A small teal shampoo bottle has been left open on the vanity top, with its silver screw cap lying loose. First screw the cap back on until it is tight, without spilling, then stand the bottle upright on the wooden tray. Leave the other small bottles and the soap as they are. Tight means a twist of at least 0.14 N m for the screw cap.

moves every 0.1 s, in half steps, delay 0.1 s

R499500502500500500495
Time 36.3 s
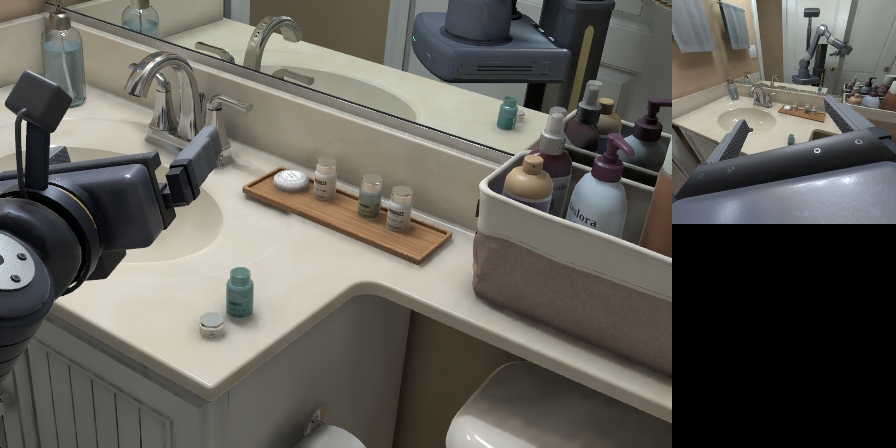C530 R463576397517507598595472486110e392527375

R499506509496498505500
R498518516490494510489
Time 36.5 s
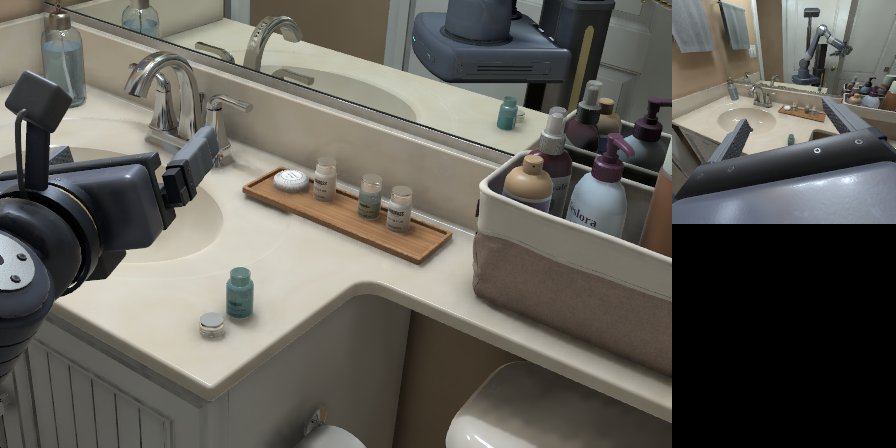C530 R463576397516507598595473486105e392527375

R499536532481490513500
R500554547469488512480
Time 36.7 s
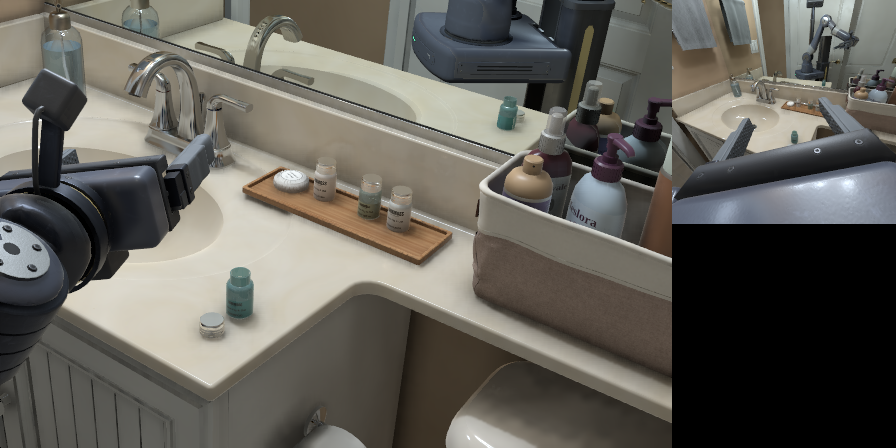C530 R463579399513512598597477490094e393528375

R504570562455492504500
R510580571445498490473
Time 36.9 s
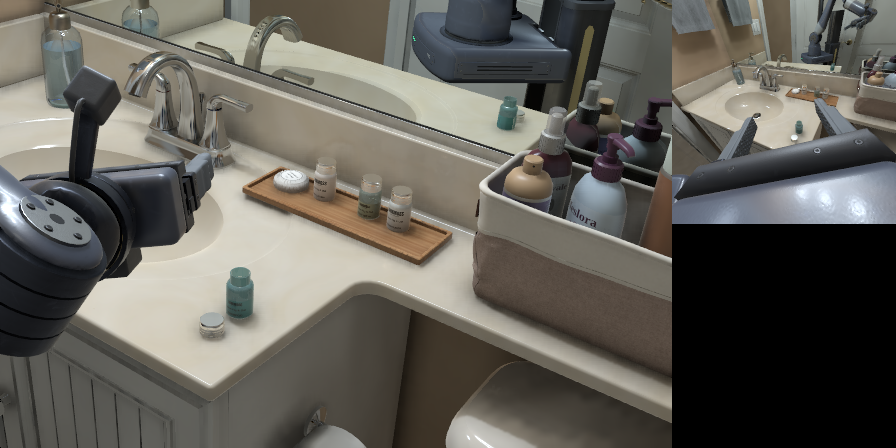C530 R464586405508526596598480497081e394528377

R514588579440506491500
R517586579439516503476
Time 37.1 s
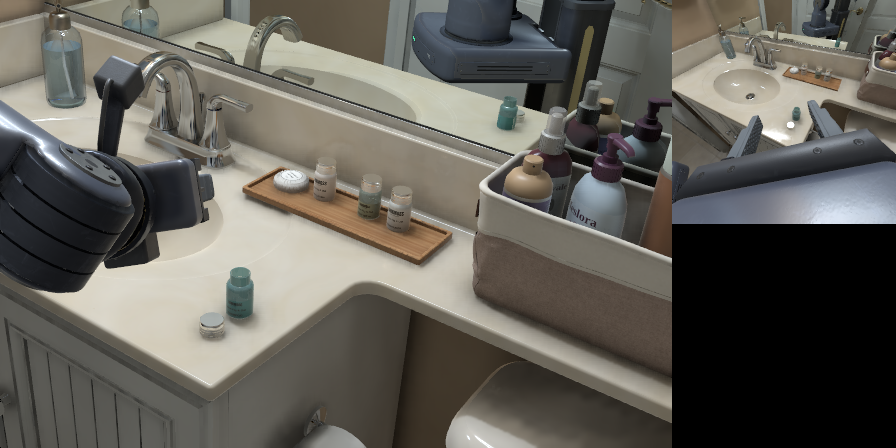C530 R465595414510546588597476502063e392526382

R519584573438524514500
R518584567434530519500
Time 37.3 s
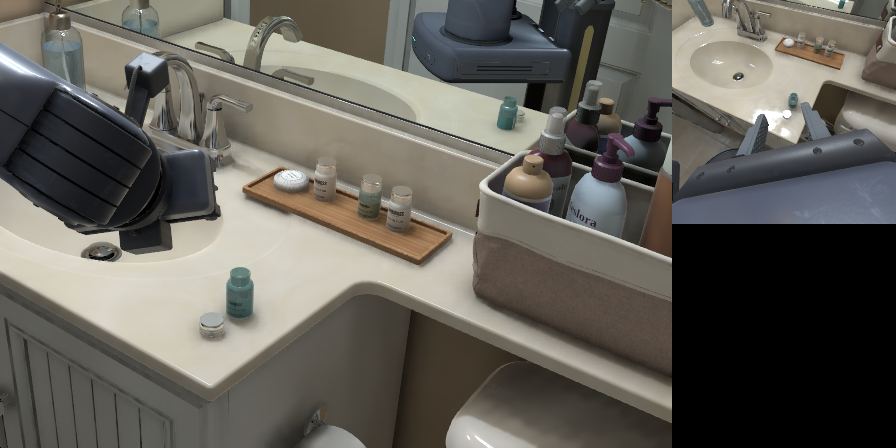C530 R467605422514565575598479500045e389524388

R513578557434530524500
R510572547432526530500
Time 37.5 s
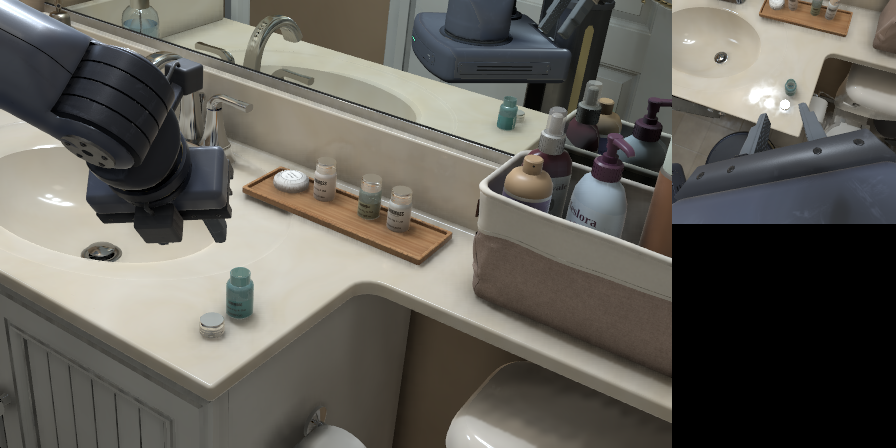C530 R469614429515582555599487493044e388523394

R507564535435520532500
R504558525440512528500
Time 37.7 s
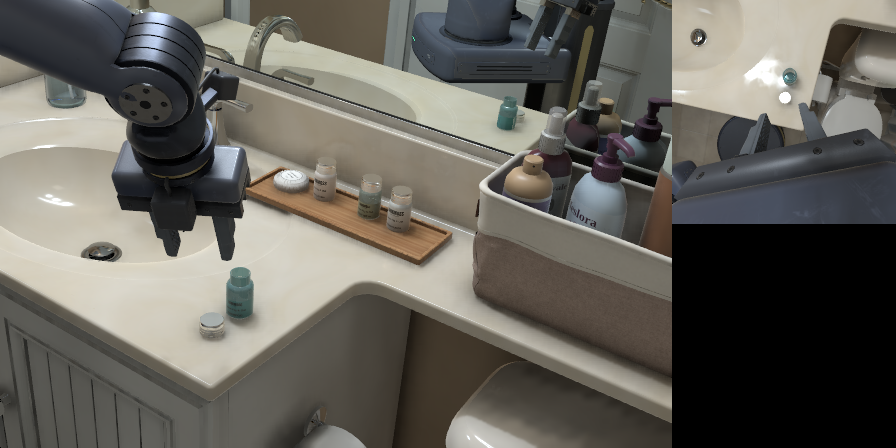C530 R470622434507595531599497487044e392525400

R504544515455506514500
R503536510469502502500
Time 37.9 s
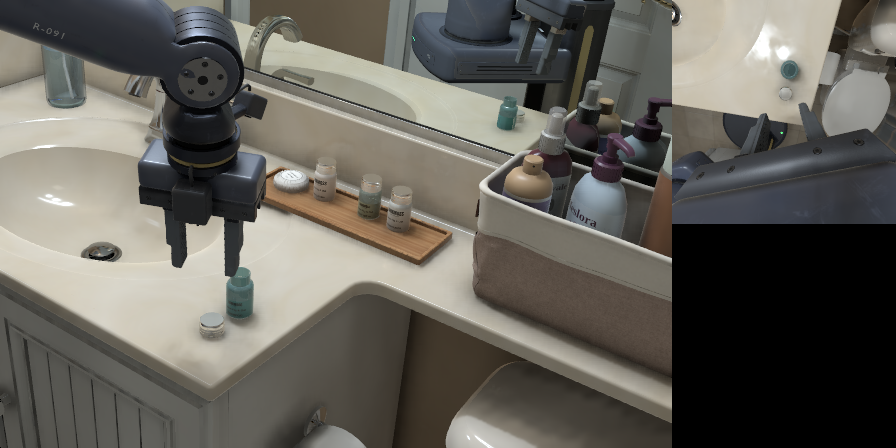C530 R471628436499599511599503484044e399529407

R501520506482500497500
R500508500
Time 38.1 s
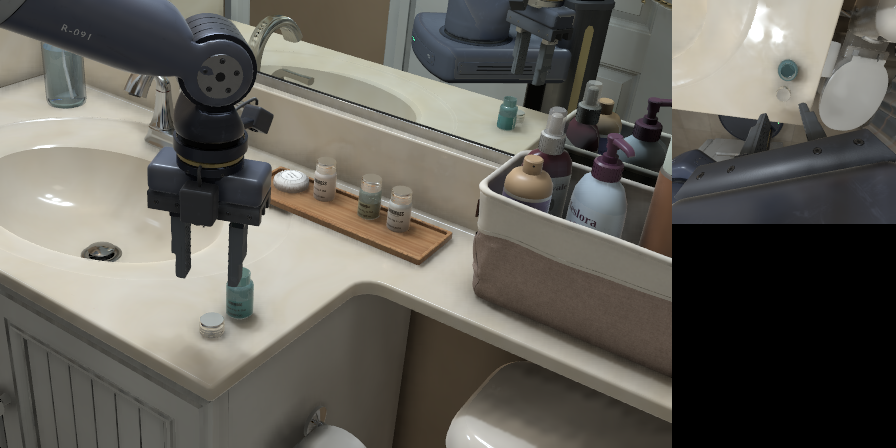C530 R471632437499600501599501483044e403532411

R498500499
hold
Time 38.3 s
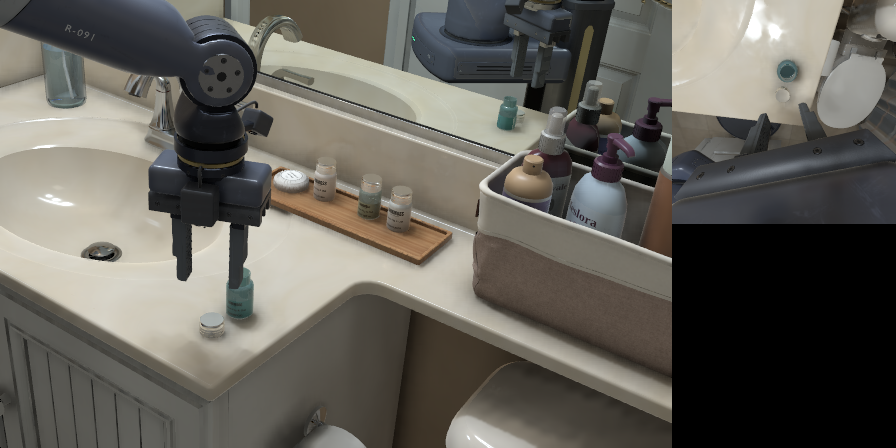C530 R472632437500600500599500483044e403532412

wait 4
R498498499
hold
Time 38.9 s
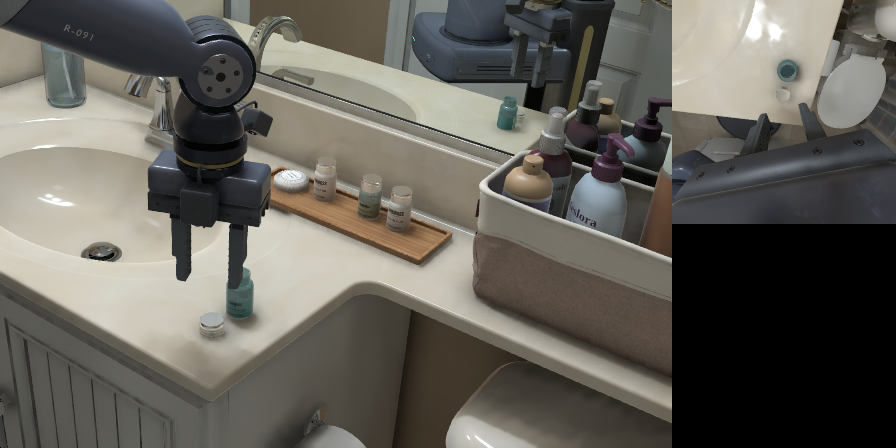C530 R472632437500600500599500483044e403532412

hold
R497502500500500500497
R498518503
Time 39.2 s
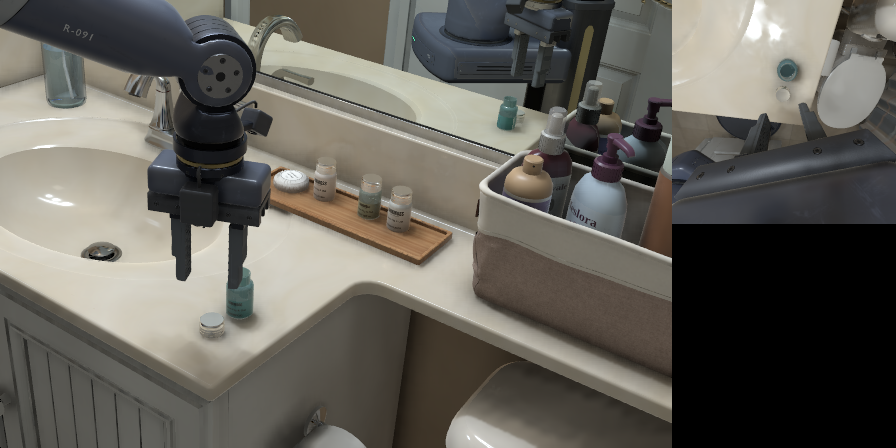C530 R472632437500600500599500483044e403532412

R500536507
R501554508
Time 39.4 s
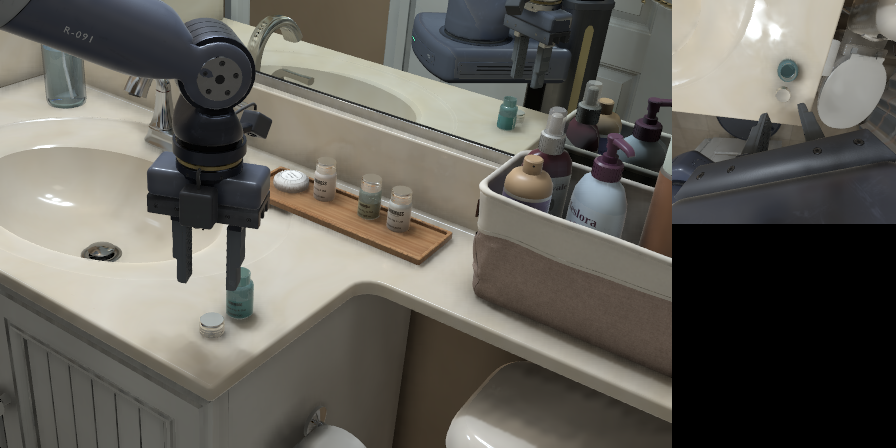C530 R471633438500600500599500483041e403533412

R501564508
R498554506
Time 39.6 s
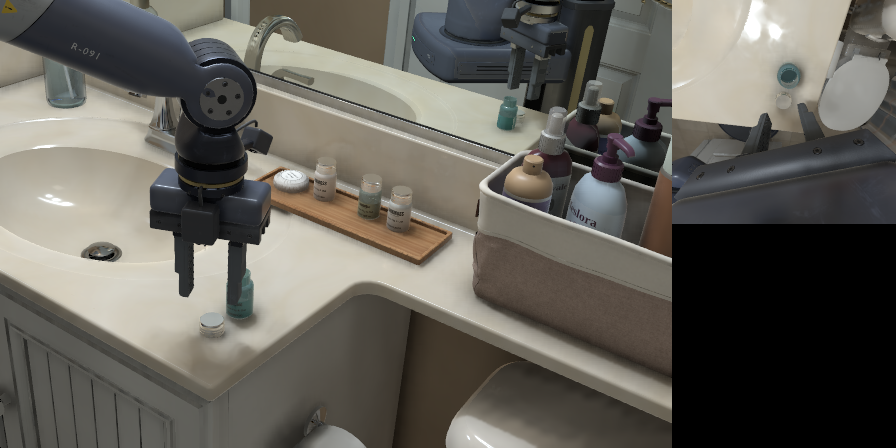C530 R472639439500600500599500483041e406535414

R498536503
R497518500
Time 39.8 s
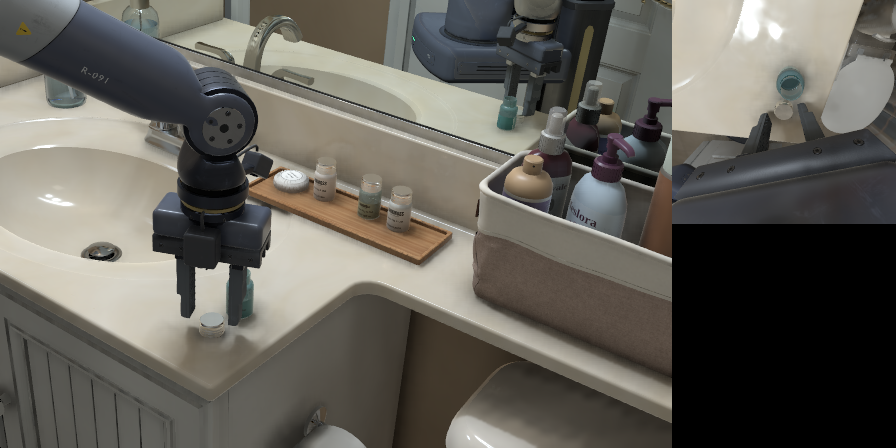C530 R472646439500600500599500483041e409537415

R498504499
hold
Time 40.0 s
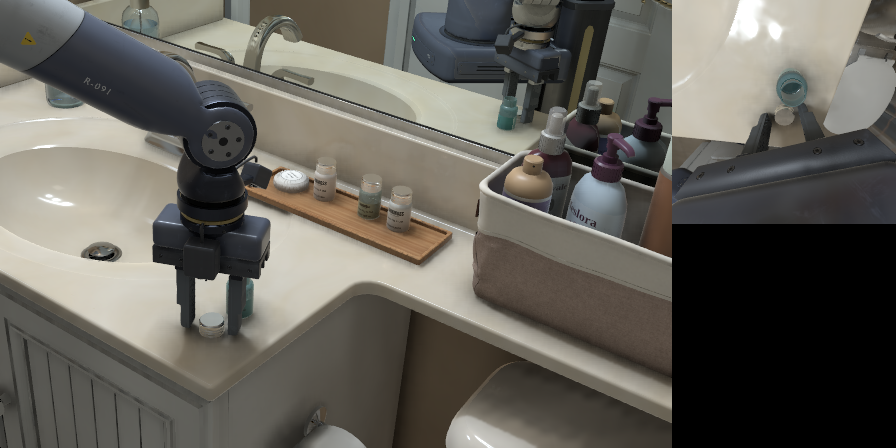C530 R472648439500600500599500483041e410538416

R498498499500500500460
hold
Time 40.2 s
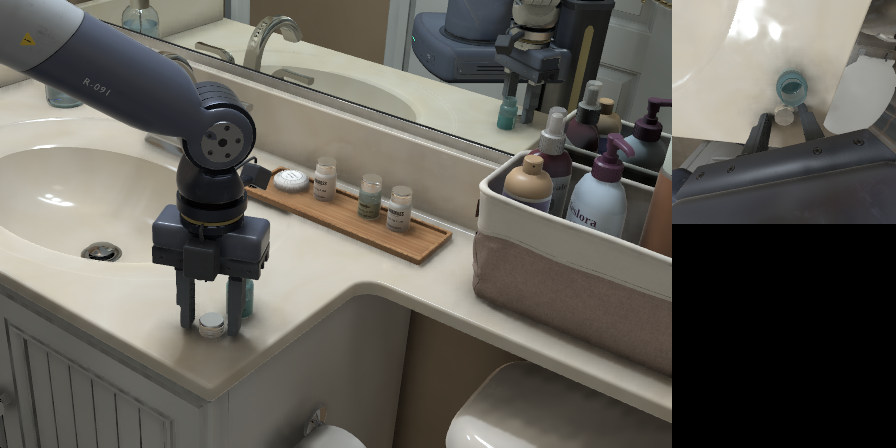C530 R472648439500600500599500483041e410538416

hold
hold
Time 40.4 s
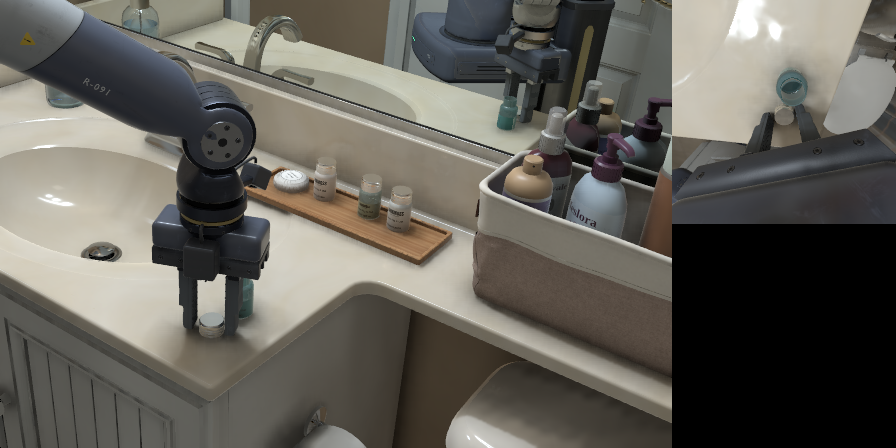C530 R472648439500600500599500483030e410538416

hold
hold
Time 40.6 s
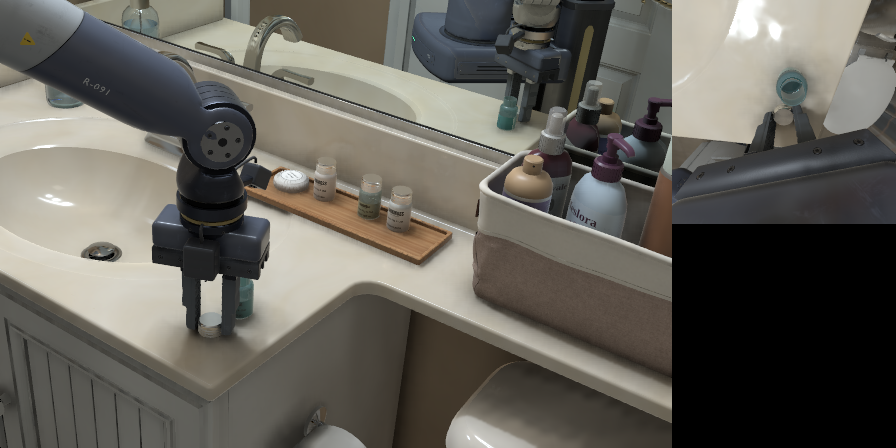C530 R472648439500600500599500483027e410538416

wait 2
R499488502
R499474502
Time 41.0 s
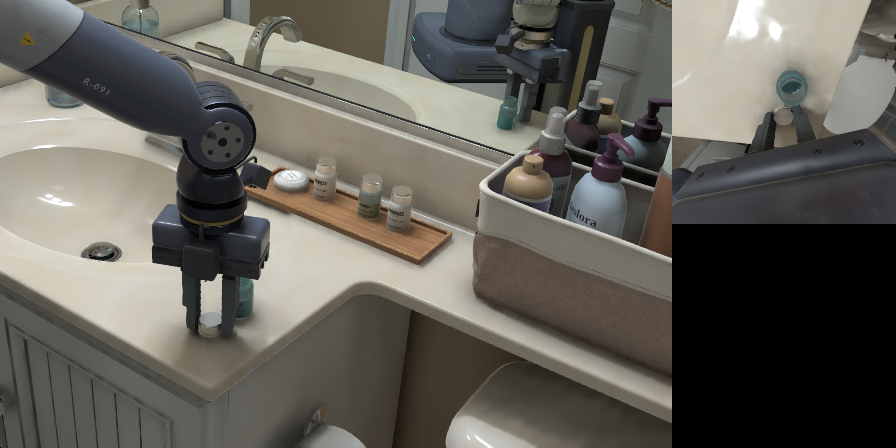C530 R472648439500600500599500483027e410538416

R500458500501498498500
R500446500501492498500
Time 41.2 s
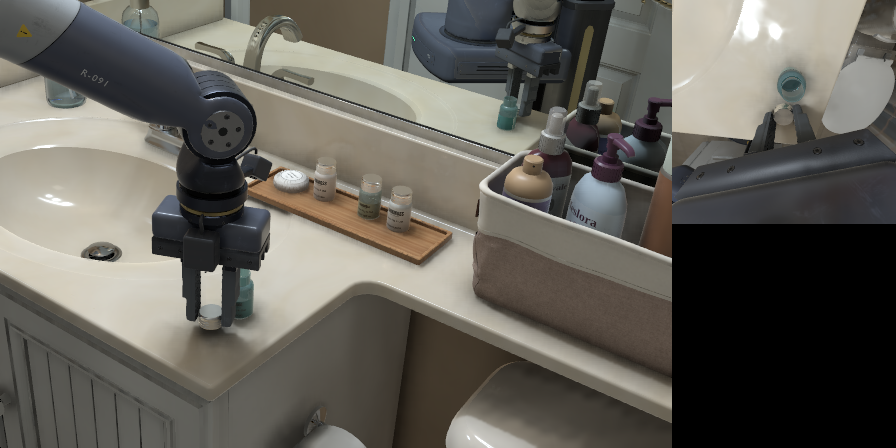C530 R472644439500600500599500483027e409537415

R500442500500478500500
R500442500500462500500
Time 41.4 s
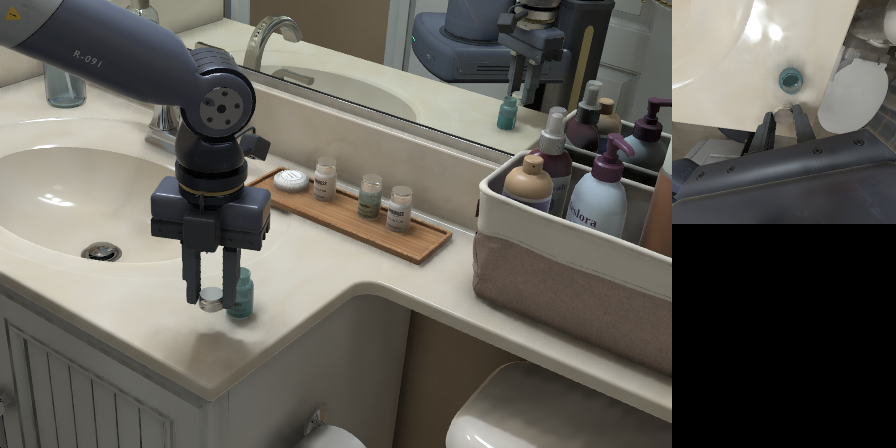C530 R472638439500600500599500488027e406535414

R500454500500440497500
R499470502501422496500
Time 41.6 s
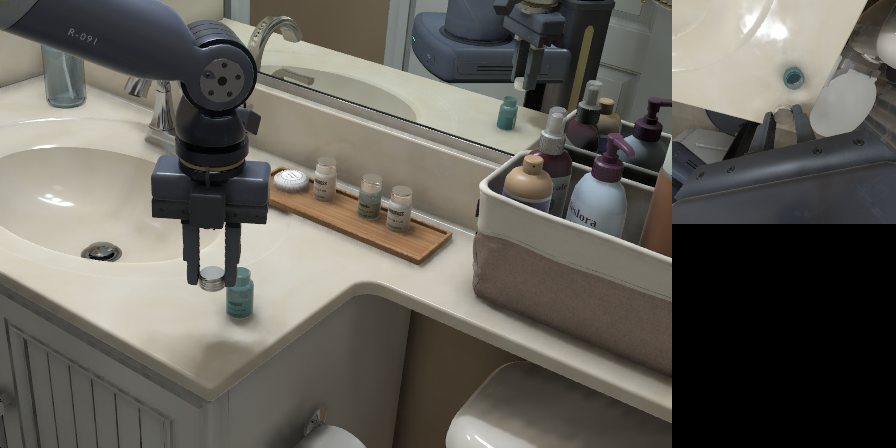C530 R472632439501600500600499506027e404533413

R499484502501412496500
R500496503499408494500
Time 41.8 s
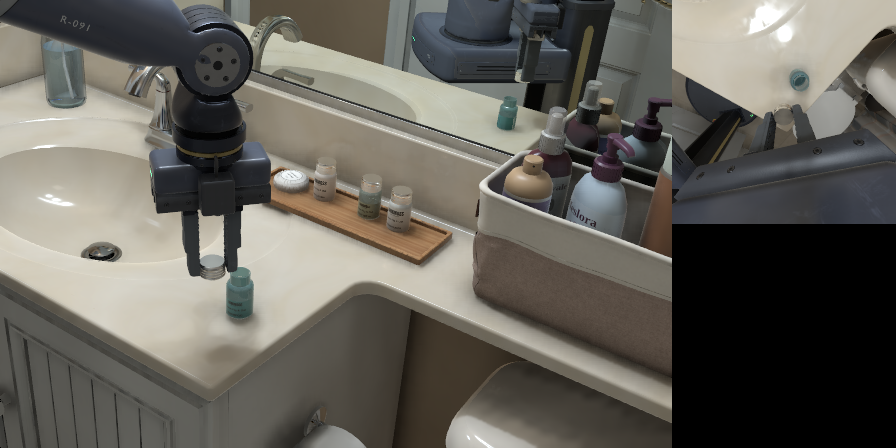C530 R472629440503600501593497537027e402532412

R499500504497404493500
R499500504497404493500
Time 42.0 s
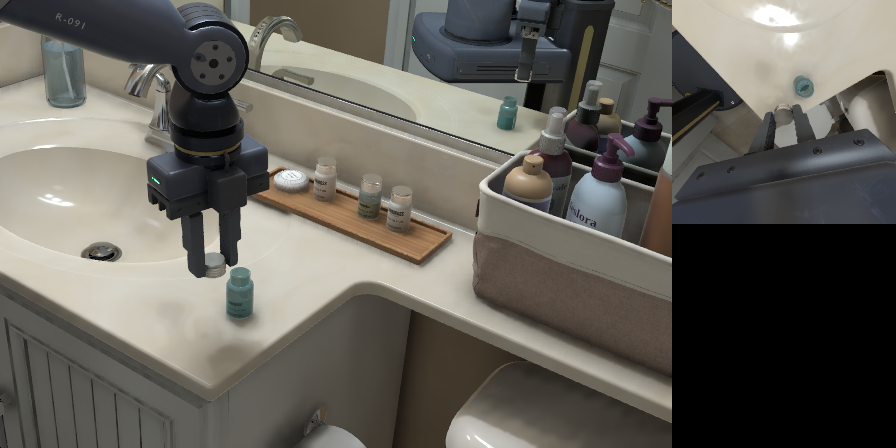C530 R472629440505600502574495567027e401531412

R499500504497402493500
R499500504496404492500
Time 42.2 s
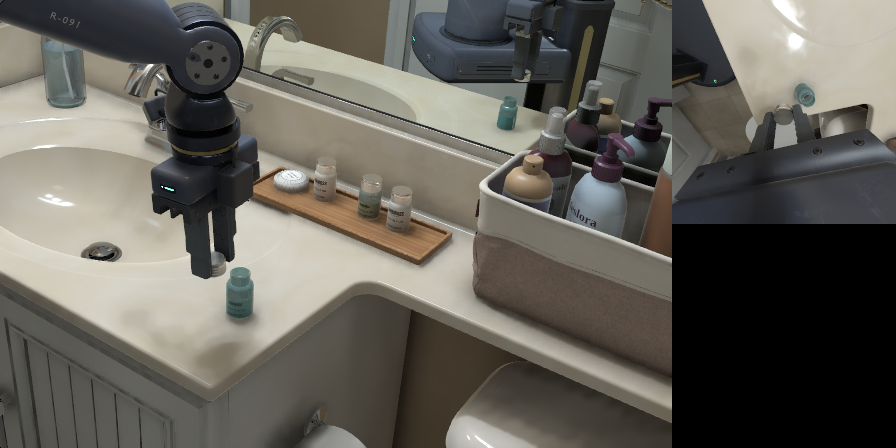C530 R472629440507600503544495590027e400531412

R500500507494404491500
R500502507493404493500
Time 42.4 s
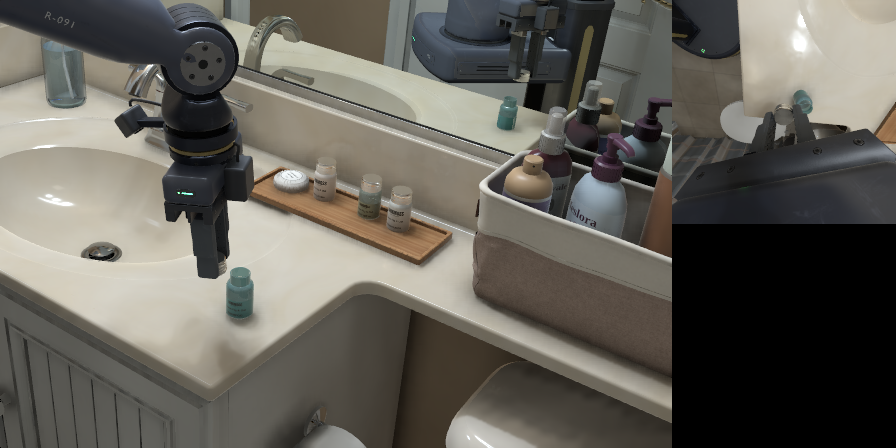C530 R472629441509600504508496600027e399530412

R499502504493404493500
R499500504491402491500
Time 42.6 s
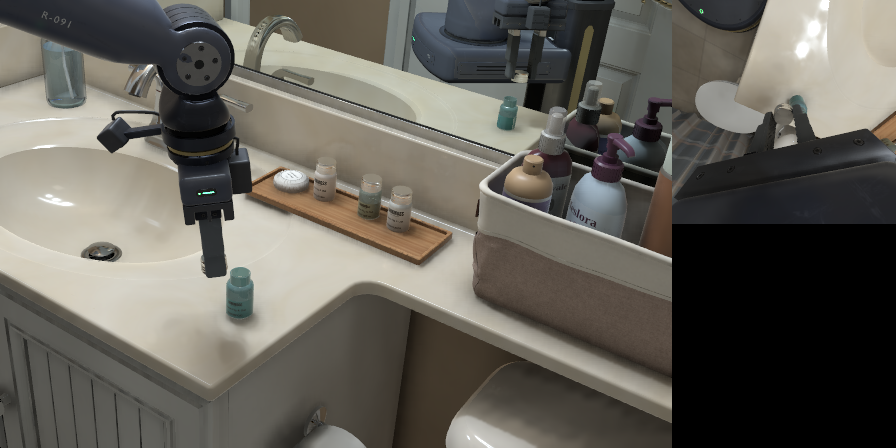C530 R473630442510599504472499596027e399530412

R500500507490404490500
R500500507490404490500
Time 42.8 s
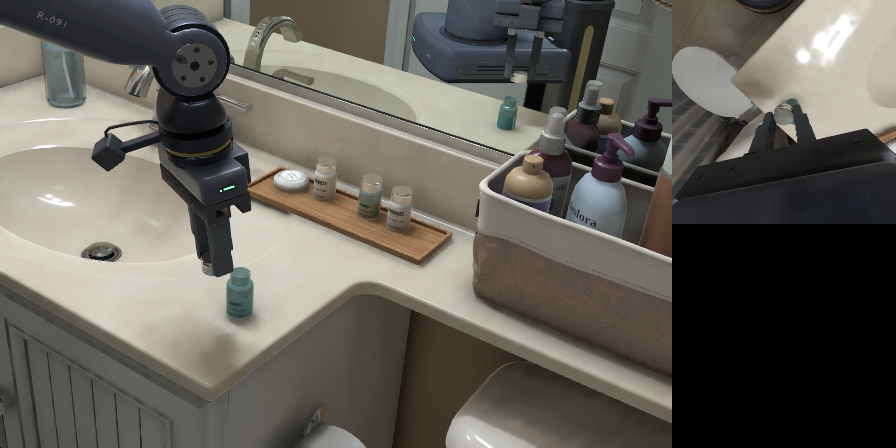C530 R473630442512599505439503579027e398530412

R500500507490402490500
R498500506488406489500
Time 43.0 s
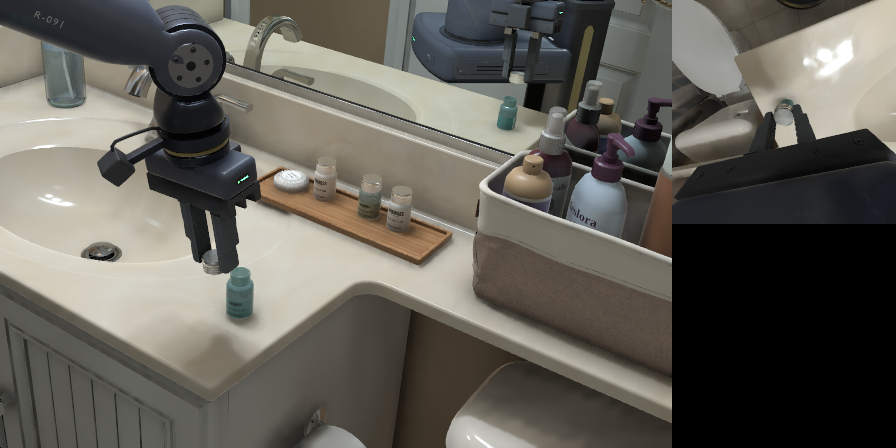C530 R473630443514599506415509552027e398529412

R498502506487404488500
R500500507487404488500
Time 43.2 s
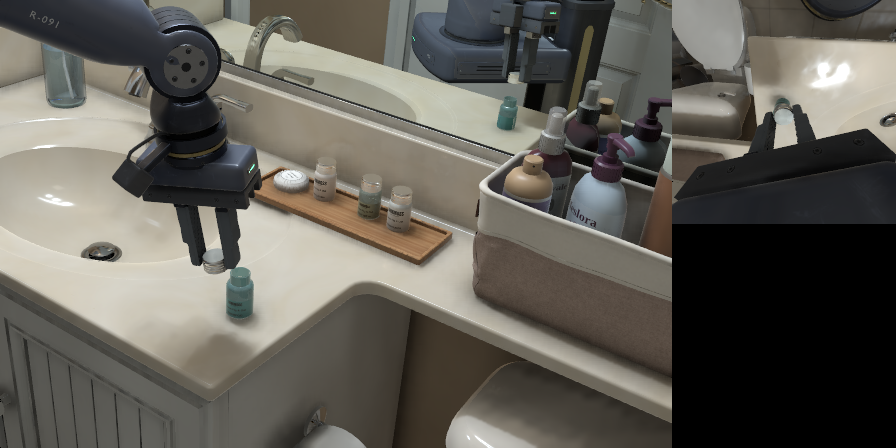C530 R473630444516598507403515518027e397529412

R500500507485404489500
R499500504484406488500
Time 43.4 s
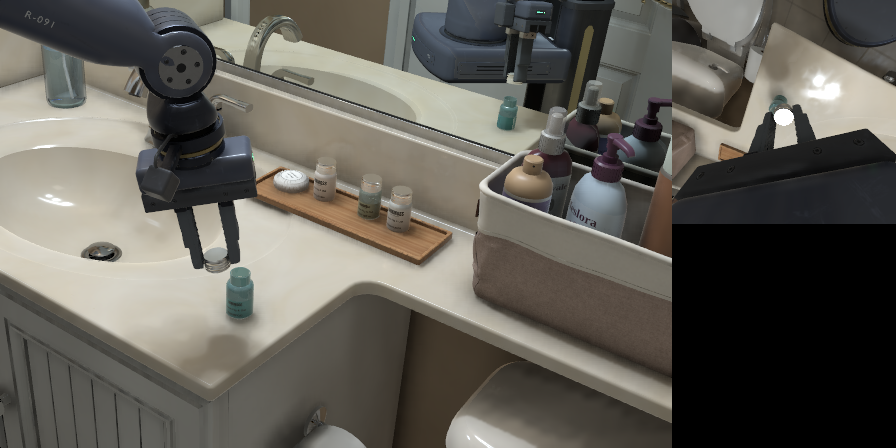C530 R473630445518598508404519481027e397529412

R499500504483404486500
R499500504483404486500
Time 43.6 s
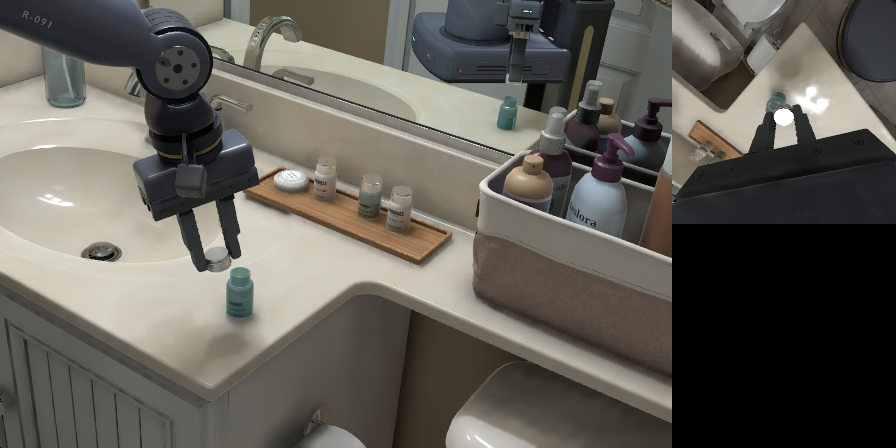C530 R473631445520598508418521447027e396529412

R499500504484412488500
R500500503484422488500
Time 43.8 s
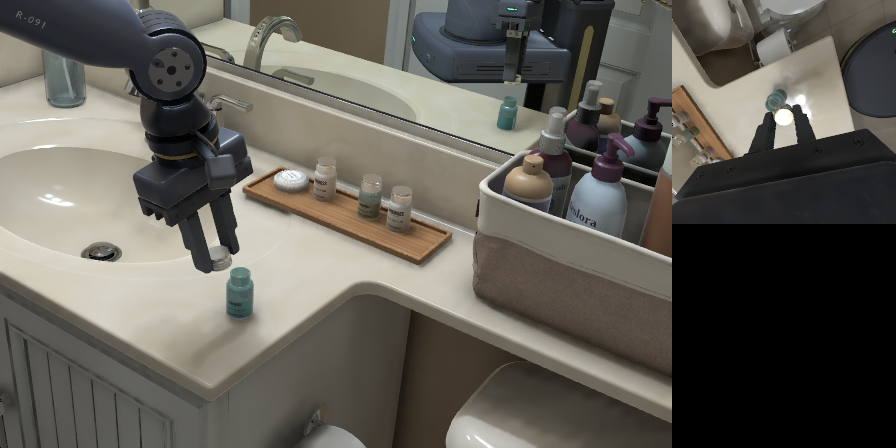C530 R473631446522597509443521420027e395528412

R499500502489444492500
R499498502494466495500
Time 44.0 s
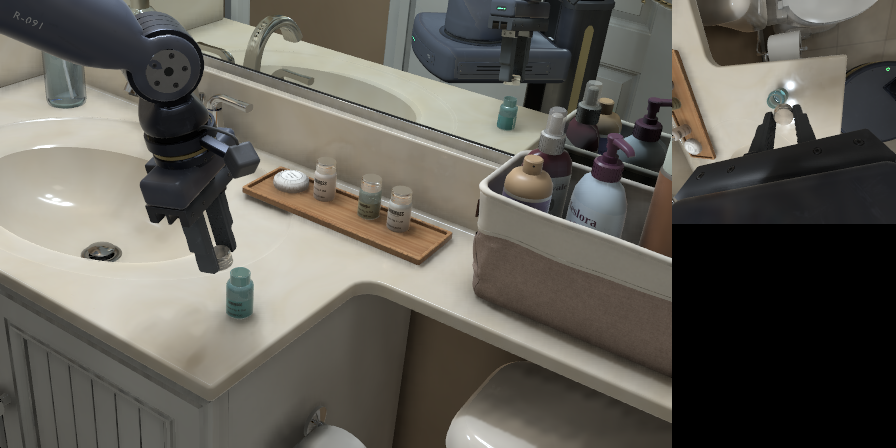C530 R473631446523597510467517407027e395528412

R500498500497484498500
hold
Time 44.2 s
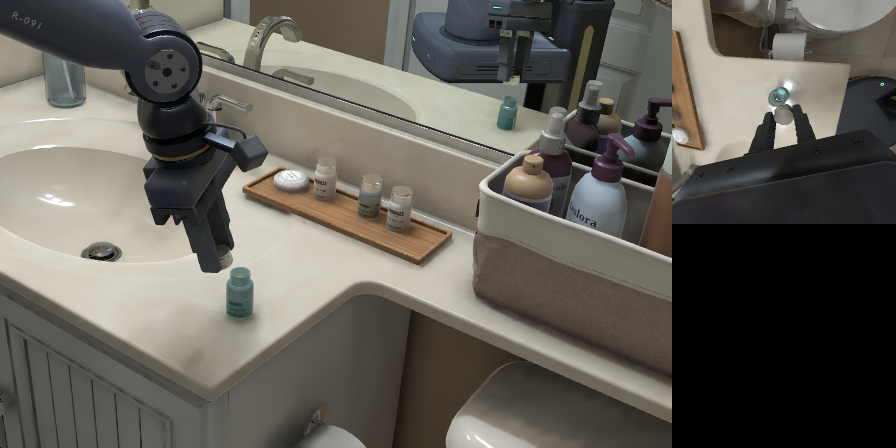C530 R473631446524597510477516404027e395528412

hold
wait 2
R506504502500494497500
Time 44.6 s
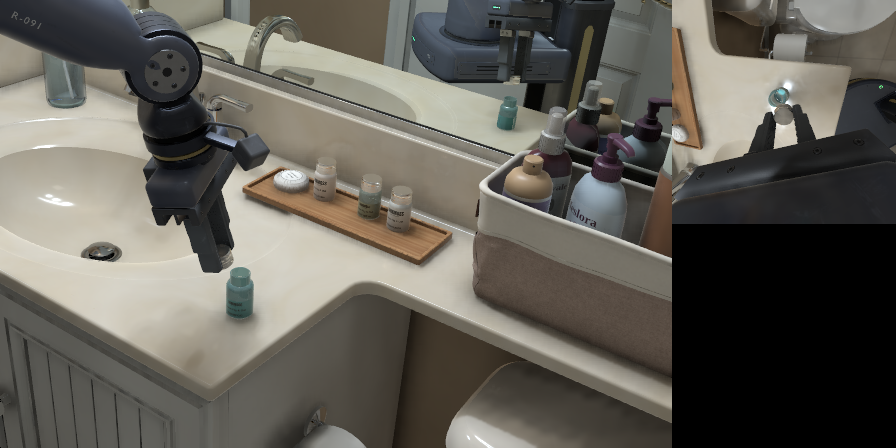C530 R473631446524597510478516404027e395528412

R514510508500488493500
R516514509499486492500
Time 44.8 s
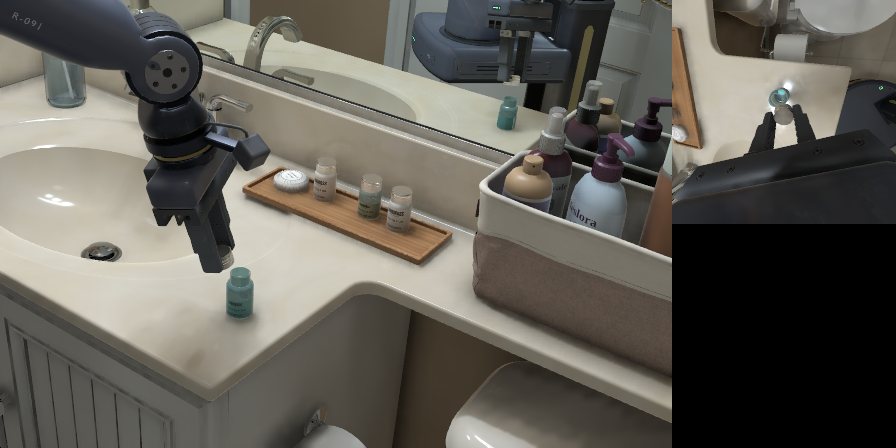C530 R474631446524596511480516403027e395528412

R514516508499486492500
R509510504503492490500
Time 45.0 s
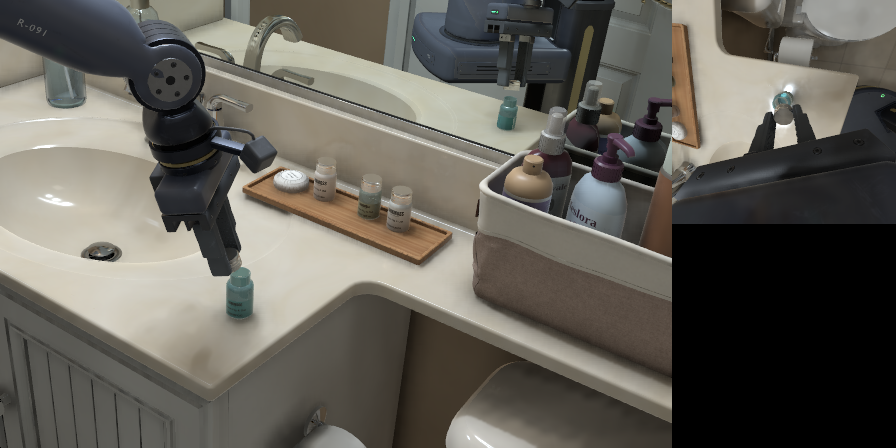C530 R476633447527596512485516402027e397529413

R504506501504498491500
R503500502502500494500
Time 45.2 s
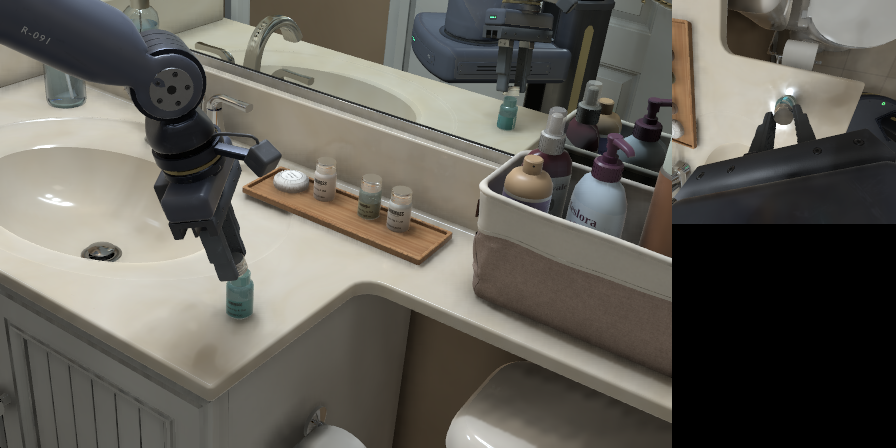C530 R477634448530595513489517402027e397529413

R505500504500500500500
R505500504494500515500
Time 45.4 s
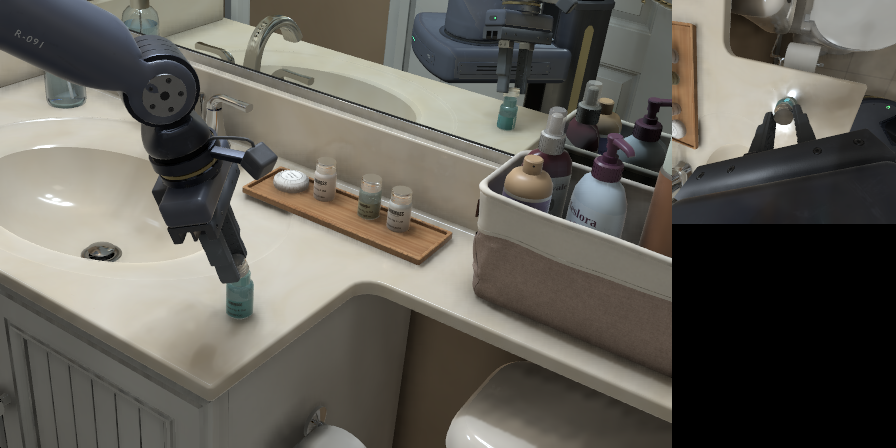C530 R477634448532594514490518402027e397529413

R504502501488502531500
R503504500484504536500
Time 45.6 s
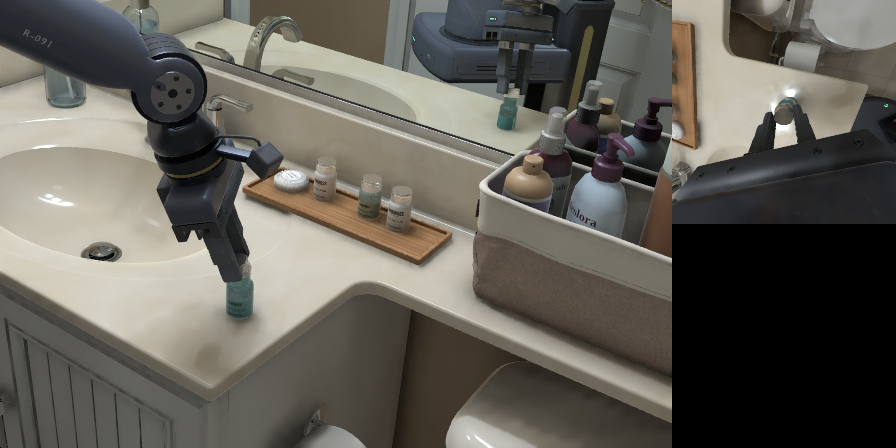C530 R478634448527595512489516402027e399530414

R500502500487504532500
R499500502488504526500
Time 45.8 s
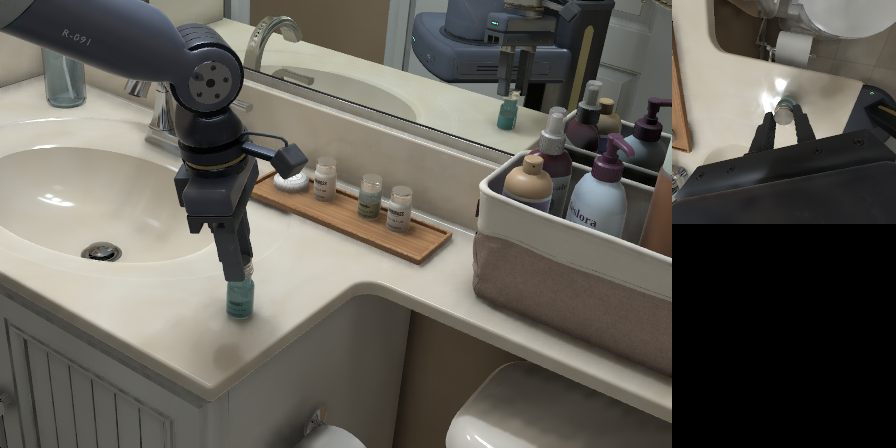C530 R478635448514599506486508401027e404534416

R500502500491506523500
R498506499495506511500
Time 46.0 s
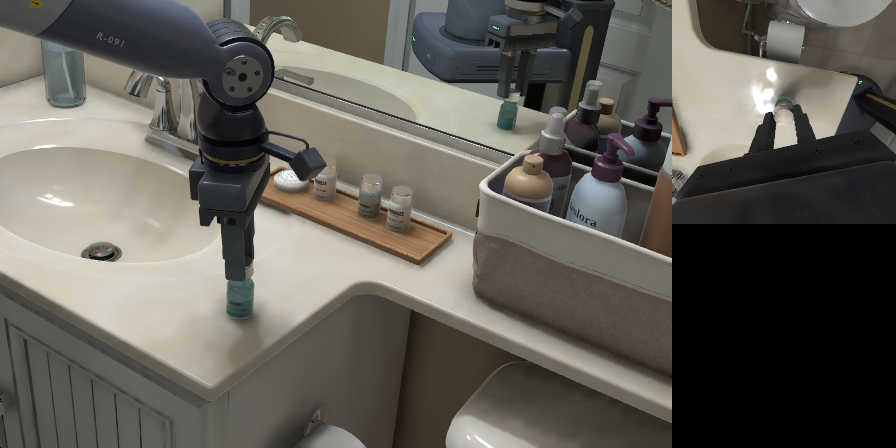C530 R479635449504600502484502401027e408537418

R498506499500506500500
R497502500
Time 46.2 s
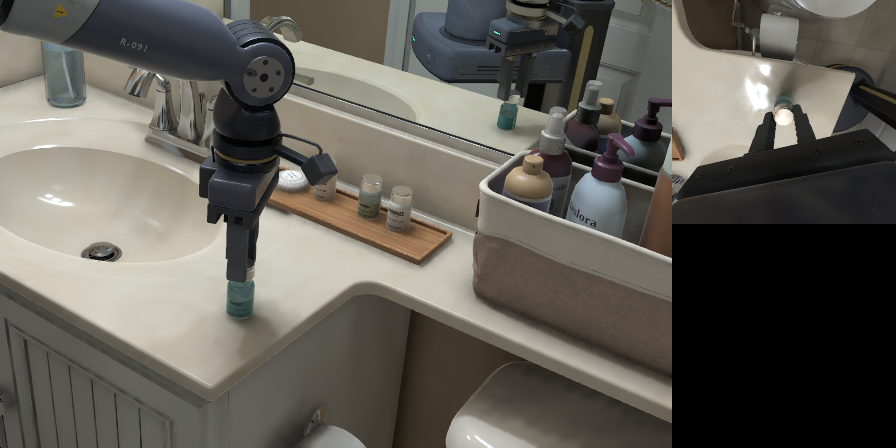C530 R479636449498600499482499402027e411540419

hold
R498500499501500498500
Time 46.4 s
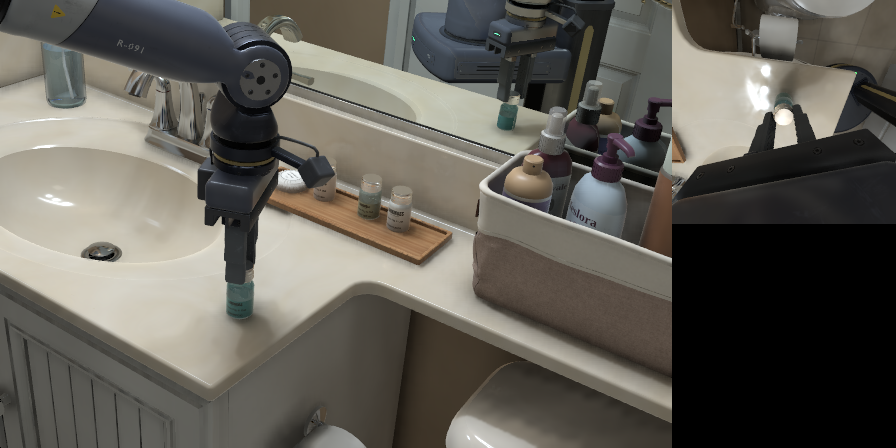C530 R479636449499600500480500402027e411539419

hold
hold
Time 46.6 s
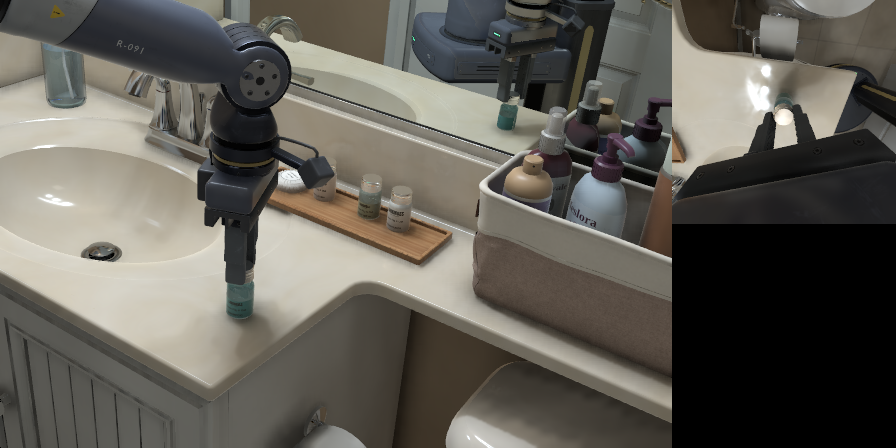C530 R479636449500600500480500402027e410539419

R497508500
R497518500500508500500
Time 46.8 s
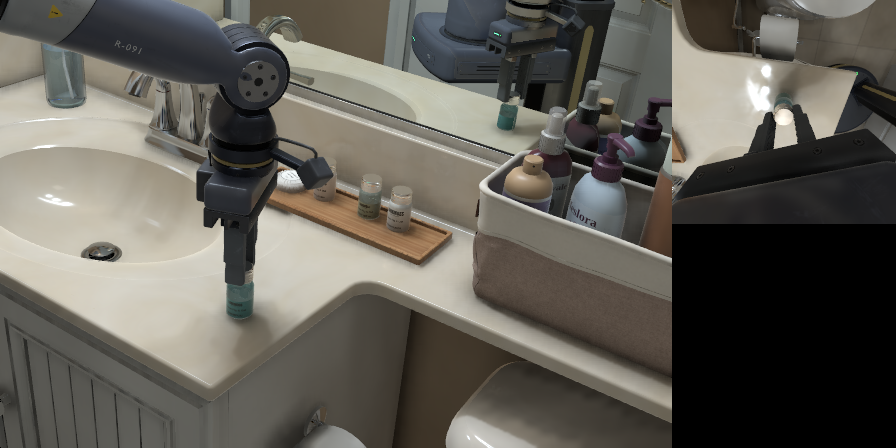C530 R478636448500600501480501402027e410539418

R497516500498546499500
R498518499498588499500
